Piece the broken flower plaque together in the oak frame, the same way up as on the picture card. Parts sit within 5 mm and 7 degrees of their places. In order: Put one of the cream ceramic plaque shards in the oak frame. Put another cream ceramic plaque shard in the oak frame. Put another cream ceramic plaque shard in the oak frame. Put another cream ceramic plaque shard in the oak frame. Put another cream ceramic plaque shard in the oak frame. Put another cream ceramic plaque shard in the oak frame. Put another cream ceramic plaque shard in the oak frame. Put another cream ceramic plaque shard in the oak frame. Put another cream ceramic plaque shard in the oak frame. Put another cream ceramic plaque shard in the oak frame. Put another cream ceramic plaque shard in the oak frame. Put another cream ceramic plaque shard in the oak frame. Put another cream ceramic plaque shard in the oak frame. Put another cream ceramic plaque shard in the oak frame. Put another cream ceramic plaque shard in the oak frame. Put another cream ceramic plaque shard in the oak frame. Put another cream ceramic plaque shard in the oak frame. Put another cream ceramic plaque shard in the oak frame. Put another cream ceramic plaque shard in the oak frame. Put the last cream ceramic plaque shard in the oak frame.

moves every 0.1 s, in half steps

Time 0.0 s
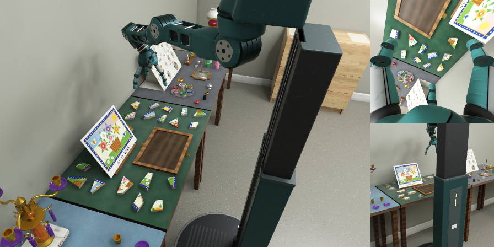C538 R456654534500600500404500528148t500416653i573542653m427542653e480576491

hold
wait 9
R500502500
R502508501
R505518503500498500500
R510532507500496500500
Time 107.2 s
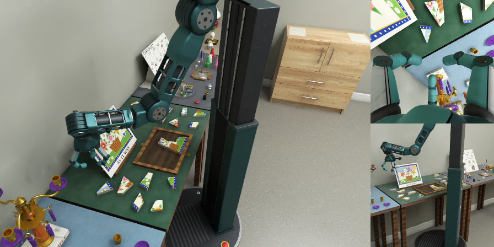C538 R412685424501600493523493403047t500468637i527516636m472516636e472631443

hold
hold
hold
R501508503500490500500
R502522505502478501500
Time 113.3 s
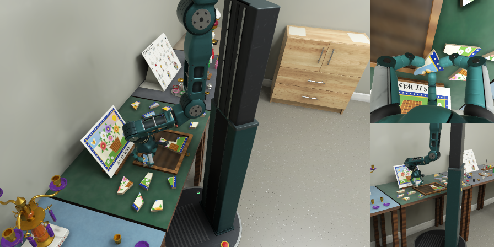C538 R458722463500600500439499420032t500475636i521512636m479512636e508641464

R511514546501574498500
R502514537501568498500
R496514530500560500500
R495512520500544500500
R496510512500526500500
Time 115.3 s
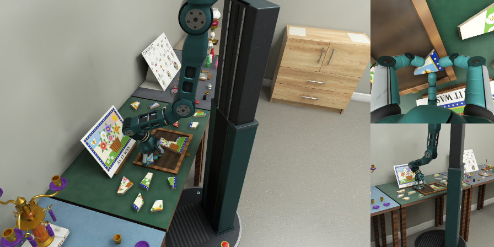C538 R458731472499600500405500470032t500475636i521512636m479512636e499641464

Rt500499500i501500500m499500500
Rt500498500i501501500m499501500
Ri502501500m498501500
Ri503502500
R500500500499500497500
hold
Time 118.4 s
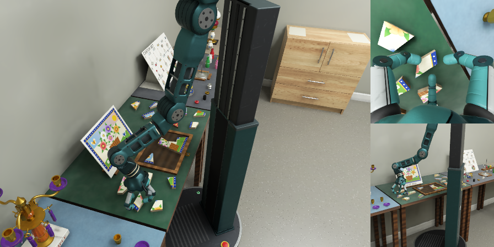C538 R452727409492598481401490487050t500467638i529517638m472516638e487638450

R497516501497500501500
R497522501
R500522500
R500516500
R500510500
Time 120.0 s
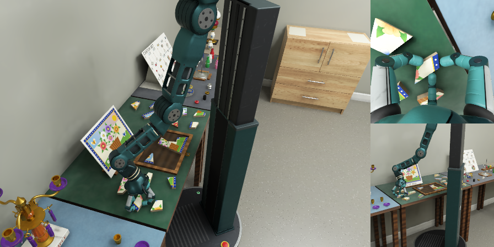C538 R452732410492598480401489487038t500471637i522513637m476514637e484637448

Ri495497500
Ri495497500
Ri495497500
Ri495497500
Ri495497500
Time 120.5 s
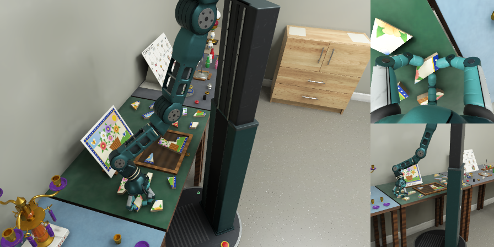C538 R452733410492598480401489487032t500472636i515509637m476514636e484637448

Ri495497500
Ri495497500
Ri495497499
Ri495497499
Ri495497500
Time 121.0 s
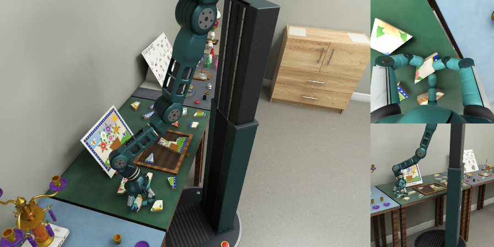C538 R452733409492598480401489487027t500472636i508504636m476514636e484637448

Rt500503499i499499499m502499499
Rt500507498i496498496m506496497
Rt500510496i493496493m510494495
Rt500511495i492495492m512493493
Ri494497495
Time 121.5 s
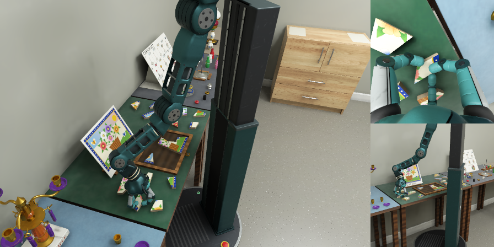C538 R452732409492598480401489487021t500473637i501501632m475514637e484637448

Rm513493493
Ri500500501
hold
R500502500
R500492500
R500472500
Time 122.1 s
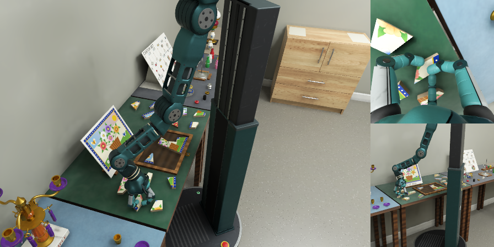C538 R452731410492598480401489487022t500474637i498499629m475514637e485637449

R502458505500498500500
R506458519500496500500
R512470547500490500500
R521480578500484500500
R526488598500478500500
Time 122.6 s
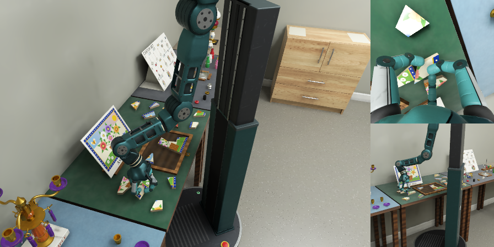C538 R455723421494598479403489479022t500474637i498499629m475514637e494640456

R531492607500476500500
R532496610502474501500
R531500612503474499500
R529504611503474499500
R529506611502474501500
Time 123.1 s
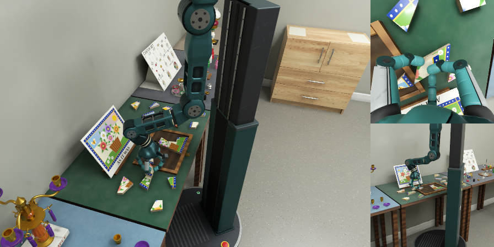C538 R462722446499598478409490460022t500474637i498499629m475514637e507641463

R529510607502476501500
R527512597502478501500
R520512575502482501500m514494493
R513510549504488500500m513494493
R506508528504494500500m514494493
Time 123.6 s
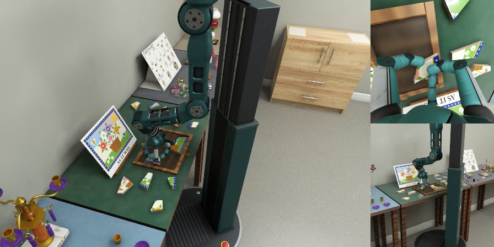C538 R468725468502598478417490445022t500474637i498499629m475514637e513641463

Rm514494493
Rm514494493
Rm514494492
Rm514494492
R500502500m514494492
R500508500m514494493
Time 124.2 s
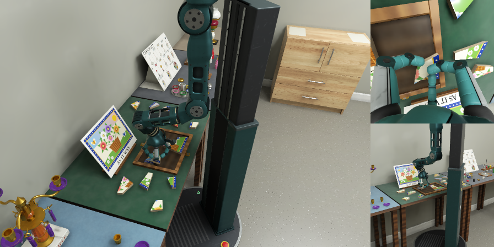C538 R469725469502598479418490444022t500474637i498499629m475514637e513641463

R500512500m514494493
R500514500m514494492
R497514501m514494492
R497510501m514494492
R497506501m514495492
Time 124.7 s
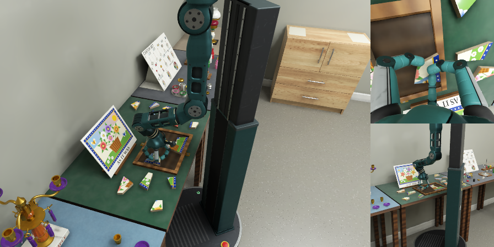C538 R468729469502598479418490444022t500474637i498499629m475514637e511641463

R497504501m514495492
R497504501m514495492
Rm514495492
Rt500505497m507497497
Rt500501500m501500500
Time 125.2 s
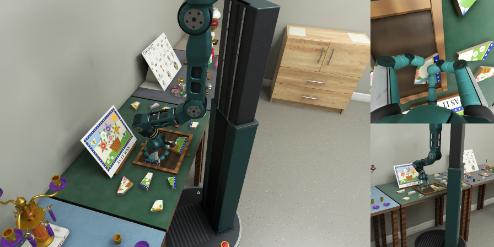C538 R468730469502598479418490444022t500474637i498499629m475514637e510641463

Rt500499500i501501500m499500500
Rt500498500i502501500m498501500
Rt500497500i503502501m497502500
Rt500495500i512507504m494503504
Rt500494500i521512506m493504508
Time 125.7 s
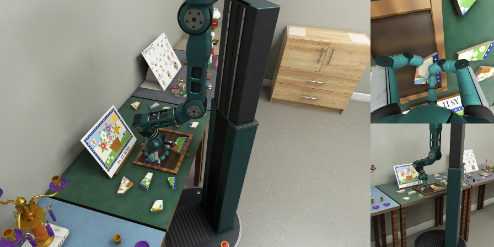C538 R468729469502598479418490444026t500471637i502501631m472516638e510641463

Rt500497499i523513505m495503506
Rt500501499i517510503m494504506
Ri510506502m493504505
Rm492505505
Rm491505506
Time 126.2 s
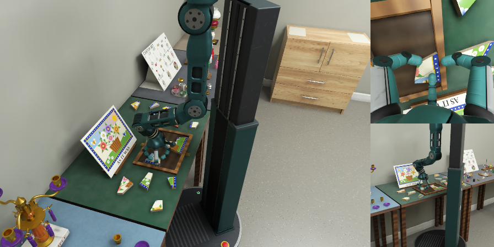C538 R468729469501598480418490444045t500469636i525514636m472516641e511641463

Rm490506506
Rm489507506
Rm488507506
R498504499m487508506
R498500499m486508506
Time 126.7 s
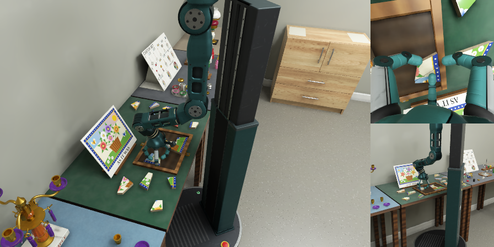C538 R468728469501598480418490444046t500469636i526515636m471517642e511641463

R495492493497504501500t500503500i496497500m499500496
R488486483498512504500t500509500m507496494
R473474464496528507500t500506500i496497500
R458460441495548511500t500505500i496497500m510494496
R447448426488564514500t500503500i496498500
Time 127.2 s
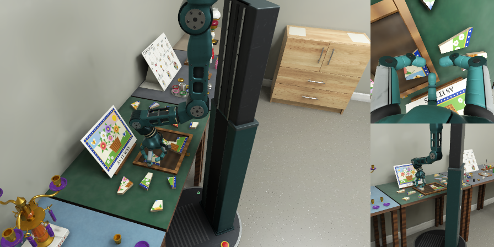C538 R461722460490597478407483466032t500477637i521512637m478513637e513641463

R445442423484570514500t500501500i499500500m503498499
R444438425478572512500t500502499i498499498m502499498
R444438429476572503500t500501500i499499500m502499500
R445436436476572495500t500501499i496498499m503498499
R447434444476570490500t500504497i493496496m507496496
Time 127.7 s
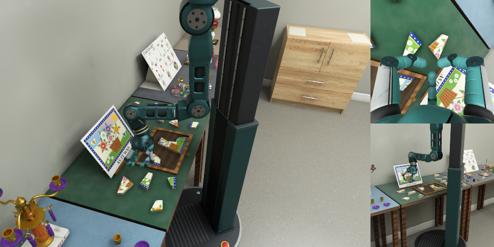C538 R447706442472593476407480530025t500479636i517510636m482511636e513641463

R452430453478570487500t500501500i499500500m501500500
R456426462479570485500t500499501i502501501
R461418476479570485500i504502503m497502503
R470408489479572485500
R478400500476572490500
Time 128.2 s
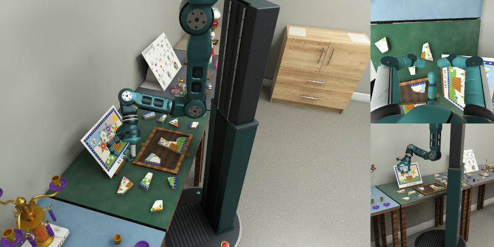C538 R437685435469592478442500581025t500479636i518510636m482510636e510641463

R484392505475572496500
R487394504477568502500
R489402499479560507500
R489424495484548510500
R492452494492532507500
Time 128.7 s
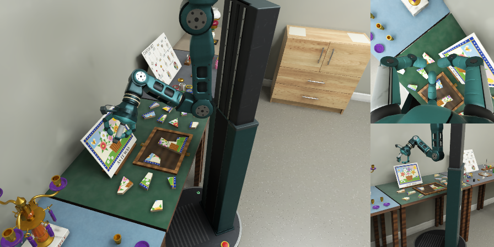C538 R433661435455587481489516598026t500479636i518510637m482511636e517641463

R494474495496518504500
hold
R498498499
hold
hold
B496500500
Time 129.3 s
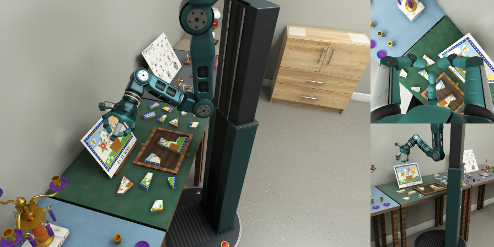C538 R433659434453586482493517598026t500479636i518510637m482511636e518641464

B484500500
B467500500
B453500500
B446500500
B447500500
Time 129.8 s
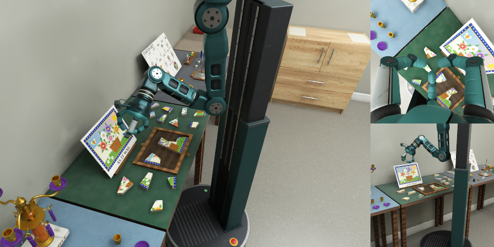C538 R448659440453586482493517598026t500479636i518510637m482511636e534641470

B456500500
B471500500
hold
B500500495
B504500486
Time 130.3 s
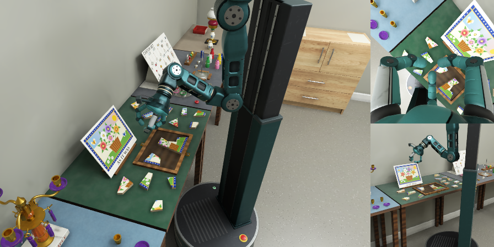C538 R461659446452586482494517598026t500479636i518510637m482511636e546641474

B504500476
B505500467
R506498505 B506500459
B507500450
R496502500500502500500 B508500443
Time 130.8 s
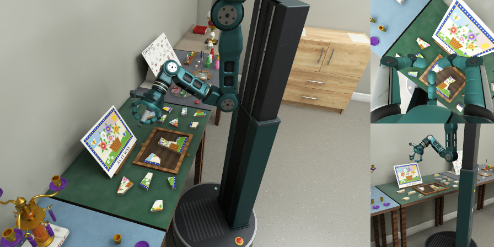C538 R456659455451586487504517598026t500479636i518510637m482511636e543641474

B509499436
B510499431
B511499425
B511499421
R501500503 B512499417
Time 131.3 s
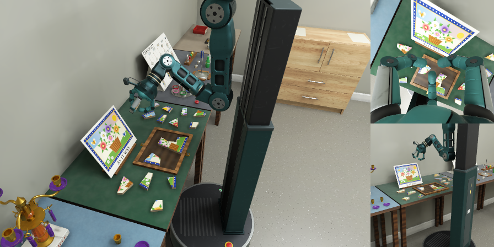C538 R446659481449586501531517594026t500479636i518510637m482511636e537641476

B512499415
B513499413
B513499413
B513499412
B512499414
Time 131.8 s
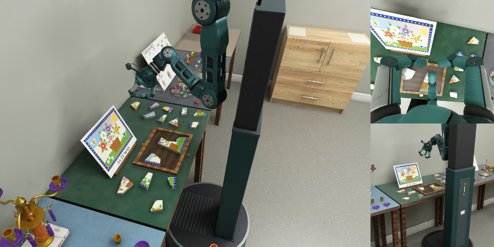C538 R445659512452586516558517580026t500479636i518510637m482511636e530641480

B512499416
B512499420
B511499424
B510499429
B509499435
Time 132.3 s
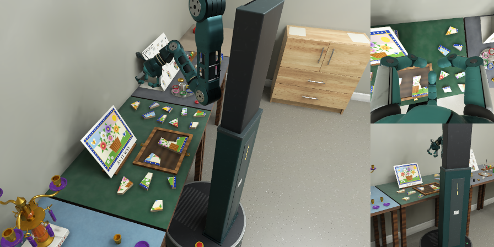C538 R452659540458586529578517561026t500479636i518510637m482511636e525641485

B509499441
B508499448
B506499457
R499500497 B505499465
B504499474
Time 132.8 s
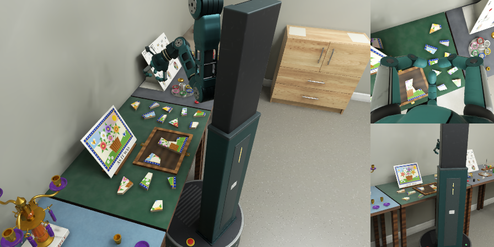C538 R460659556464586536587517546026t500479636i518510637m482511636e522640489

B503499482
R498498499
hold
hold
R500500500
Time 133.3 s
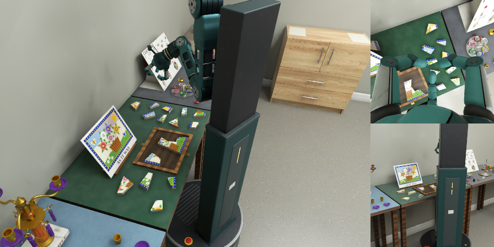C538 R462659558465586537589517543026t500479636i518510637m482511636e522640490

hold
hold
B500500500
R500506500e500508500
R500516500e500516500
R500528500e500528500
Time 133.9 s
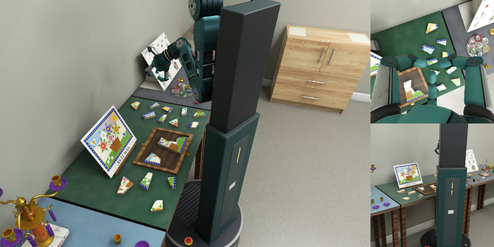C538 R462661558465586537589517543026t500479636i518510637m482511636e522642490

R500536500e500536500
R500544500e501542498
R500552500e502542496
R500552500e502542496
R500548500e502542496
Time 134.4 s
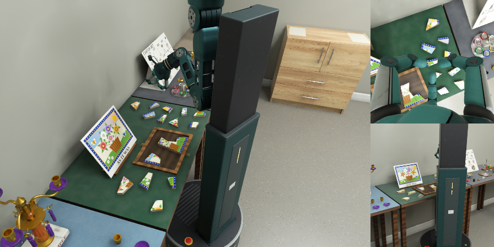C538 R462673558465586537589517543026t500479636i518510637m482511636e522652490

R500540500e500542500
R500540500e500542500
R500540500e500542500
R500544500e500542500
R500542500e500544500
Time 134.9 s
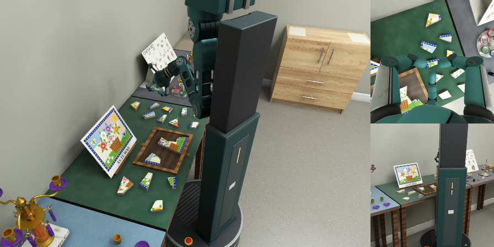C538 R462684558465586537589517543026t500479636i518510637m482511636e522663489

R500544500e500544500
R500542500e500544500
R500544500e500544500
R500542500e500544500
R500544500e500544500
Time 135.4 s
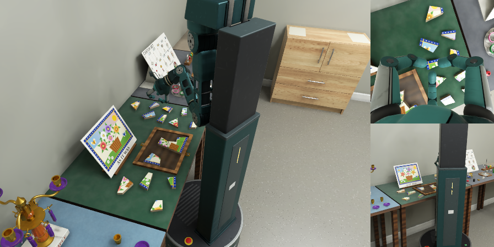C538 R462695558465586537589517543026t500479636i518510637m482511636e522674489

R500540500e500544500
R500542500e500544500
R500542500e500544500
R500544500e500544500
R500544500e500544500
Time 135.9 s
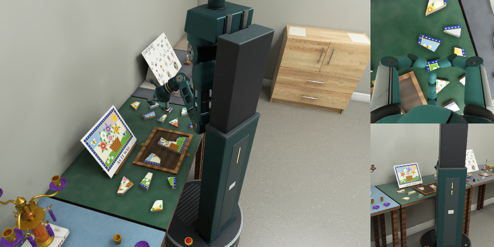C538 R462706558465586537589517543026t500479636i518510637m482511636e522685490

R500544500e500544500
R500542500e500544500
R500542500e500544500
R500542500e500544500
R500540500e499544502
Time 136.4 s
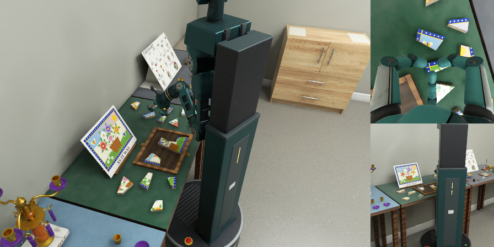C538 R462716558465586537589517543026t500479636i518510637m482511636e522696490

R500532500e497544505
R500522500e497534505
R500510500e499518502
hold
hold
R500502500
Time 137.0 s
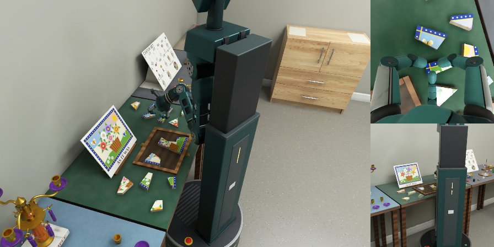C538 R462721558465586537589517543026t500479636i518510637m482511636e522703490

hold
hold
R491500495499496502500
R476498490496488503500
R452498485491478504500
R429498477486466506500
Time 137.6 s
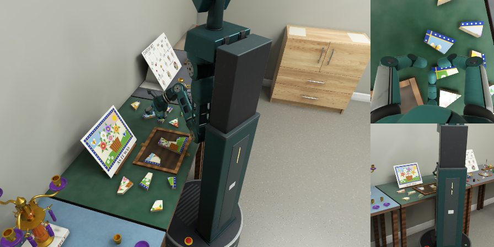C538 R457721556461586532585520550026t500479636i518510637m482511636e521703494

R411498473479456510500
R400500467473450509500
R395502463469448509500
R395504459467448508500
R398506453465448507500
